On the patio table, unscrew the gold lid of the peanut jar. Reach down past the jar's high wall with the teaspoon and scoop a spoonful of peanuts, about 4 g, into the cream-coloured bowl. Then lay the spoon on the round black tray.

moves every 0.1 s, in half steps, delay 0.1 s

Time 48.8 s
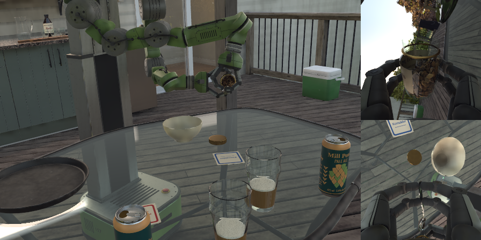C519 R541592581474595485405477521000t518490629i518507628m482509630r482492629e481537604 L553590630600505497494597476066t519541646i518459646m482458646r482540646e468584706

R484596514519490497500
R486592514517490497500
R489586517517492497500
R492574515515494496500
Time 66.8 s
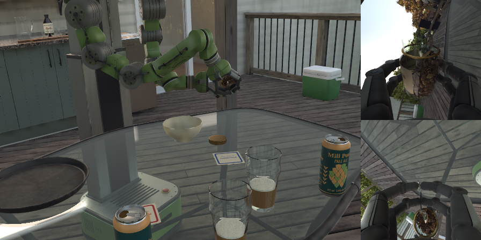C519 R552592595548585519413546516003t518489629i518507628m482507630r482493630e455571603 L553590630600505497495597476066t519541646i518459646m482458646r482540646e468584706

hold
hold
hold
hold
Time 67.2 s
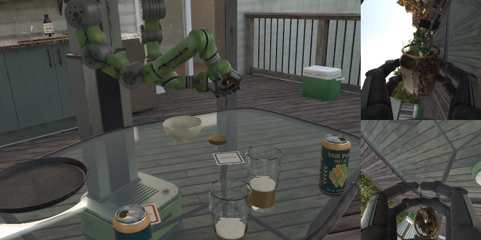C519 R552592595548585519413546516003t518489629i518507628m482507630r482493630e455571603 L553590630600505497495597476066t519541646i518459646m482458646r482540646e468584706

hold
hold
hold
hold
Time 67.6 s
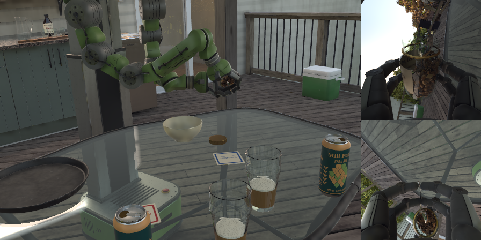C519 R552592595548585519413546516003t518489629i518507628m482507630r482493630e455571603 L553590630600505497495597476066t519541646i518459646m482458646r482540646e468584706

hold
hold
hold
hold
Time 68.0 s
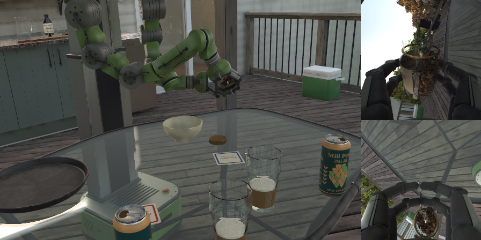C519 R552592595548585519413546516003t518489629i518507628m482507630r482493630e455571603 L553590630600505497495597476066t519541646i518459646m482458646r482540646e468584706

hold
hold
hold
hold
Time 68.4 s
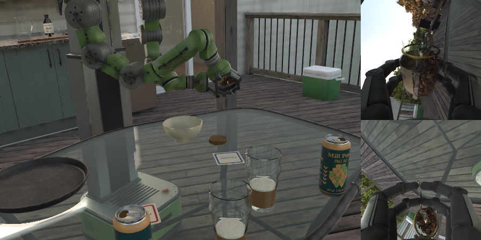C519 R552592595548585519413546516003t518489629i518507628m482507630r482493630e455571603 L553590630600505497495597476066t519541646i518459646m482458646r482540646e468584706

hold
hold
hold
hold
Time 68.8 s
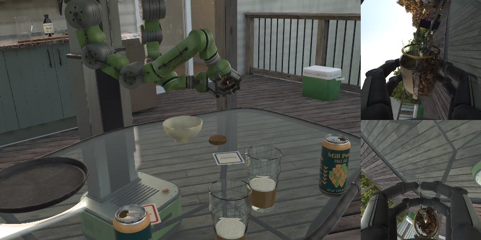C519 R552592595548585519413546516003t518489629i518507628m482507630r482493630e455571603 L553590630600505497495597476066t519541646i518459646m482458646r482540646e468584706

hold
hold
hold
hold
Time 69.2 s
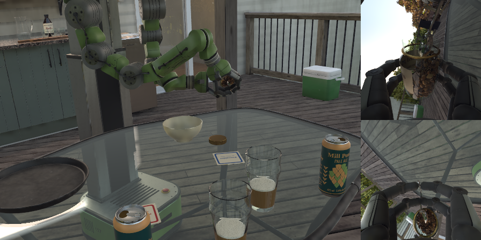C519 R552592595548585519413546516003t518489629i518507628m482507630r482493630e455571603 L553590630600505497495597476066t519541646i518459646m482458646r482540646e468584706

hold
hold
hold
hold
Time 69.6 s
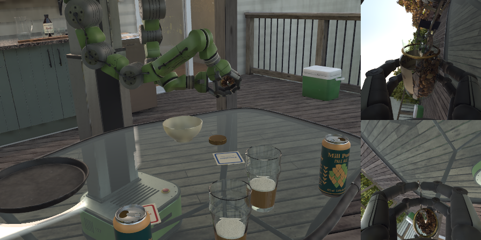C519 R552592595548585519413546516003t518489629i518507628m482507630r482493630e455571603 L553590630600505497495597476066t519541646i518459646m482458646r482540646e468584706

hold
hold
hold
hold
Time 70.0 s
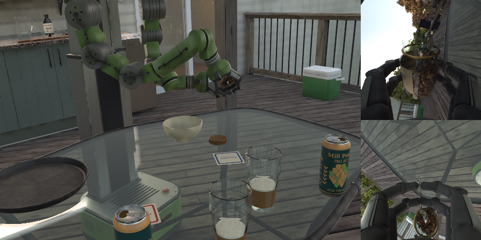C519 R552592595548585519413546516003t518489629i518507628m482507630r482493630e455571603 L553590630600505497495597476066t519541646i518459646m482458646r482540646e468584706

hold
R496488501487504504500 L498496502498500500500
R493480503474506510500 L498496502496500499500
R495476509470506514500 L498496502494500501500
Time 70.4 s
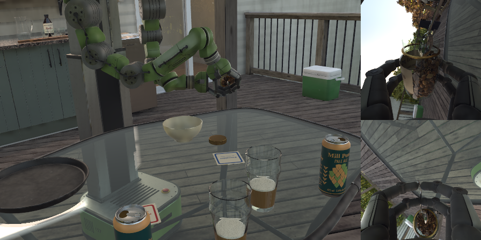C519 R552590595546588510411544514003t518489629i518507628m482507630r482493630e457570605 L553590630600505497495597475066t519541646i518459646m482458646r482540646e468584706

R496478514471506516500 L498498500492500501500
R498480516473506518500 L498498500492500501500
R497484518477508519500 L498498500491500503500
R497486520479508517500 L498496500490500502500
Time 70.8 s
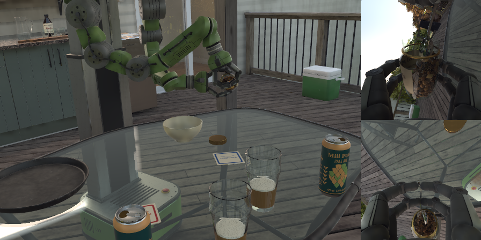C519 R551586598534594491407535510003t518489629i518507628m482507630r482493630e462564611 L553590630600506496493595469066t519541646i518459646m482458646r482540646e468584706

R497486520479508515500 L498496502490500500500
R497492518484508514500 L498496502492500501500
R497494518486508510500 L498498500492500501500
R498500516491504507500 L498498500494500501500
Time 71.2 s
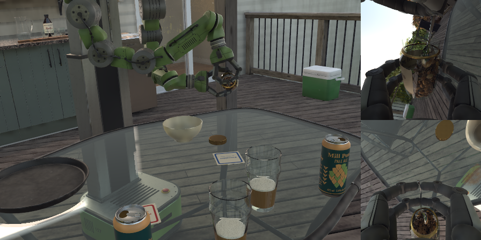C519 R551585601524594477404527512003t518489629i518507628m482507630r482493630e466559617 L553590630600507496492592462066t519541646i518459646m482458646r482540646e468584706

R498502512493502505500 L496498499496500501500
R498506510 L496496499
R499508508502500500500
Rt500498501i500503501m500502500r500499500
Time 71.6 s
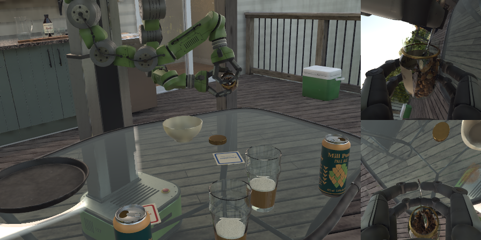C519 R551586603521594474404525512003t518489629i518507628m482507630r482493630e467558618 L553590630600507496492591460066t519541646i518459646m482458646r482540646e468584706

R498498502t500494502i500509502m500508501r500492501
Rt500492502i500512502m500512501r500488501
Ri500510502m500511501r500489501
hold
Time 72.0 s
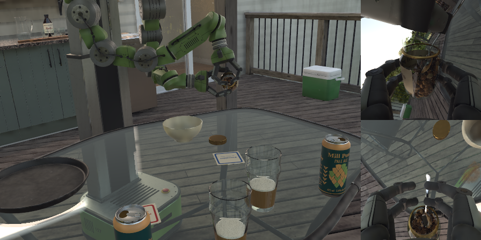C519 R551586604521594475404525513020t518481631i518517630m482517630r482483631e467558618 L553590630600507496492591460066t519541646i518459646m482458646r482540646e468584706

hold
hold
hold
hold
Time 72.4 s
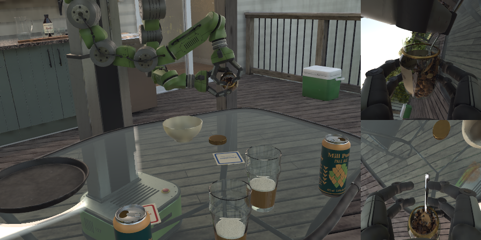C519 R551586604521594475404525513023t518480631i518519631m482520631r482480631e467558618 L553590630600507496492591460066t519541646i518459646m482458646r482540646e468584706

hold
R496490501500500502500
R494480501501502506500
R494482501502502512500
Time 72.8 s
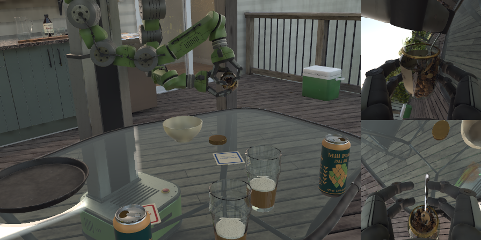C519 R551584604519595475404523513023t518480631i518519631m482520631r482480631e468556618 L553590630600507496492591460066t519541646i518459646m482458646r482540646e468584706

R496492501501502520500
R498494500502502525500
R498496500502504525500
R498496500503504519500
